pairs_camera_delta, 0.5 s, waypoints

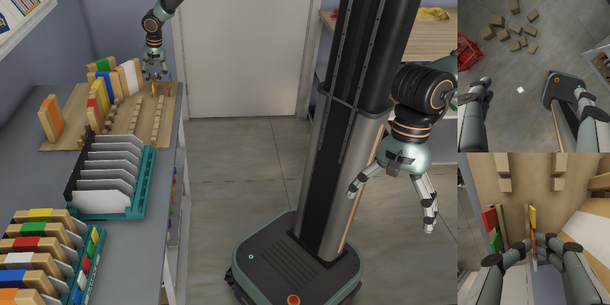R -294 -292 1401, -13 71 69, -99 -6 -13, 0, tips 0 -9 145, 12 8 147, -12 8 146. L 308 104 680, -2 89 46, -77 -31 56, 126, tips 0 75 145, 12 -74 147, -12 -74 147. Base. Camera 741, 0 -76 -65

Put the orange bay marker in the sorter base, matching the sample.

R: position x=+0 y=-15 z=-13 rotation rx=-0.2 ry=+0.1 rz=+0.6 grip=-1 thumb thumb_x=+0 thumb_y=+10 thumb_z=-5 index index_x=+0 index_y=-7 index_z=-3 middle middle_x=+0 middle_y=-7 middle_z=-3 | L: position x=+0 y=+0 z=+0 | base forward=+0 left=-1 turn_left=+0.0
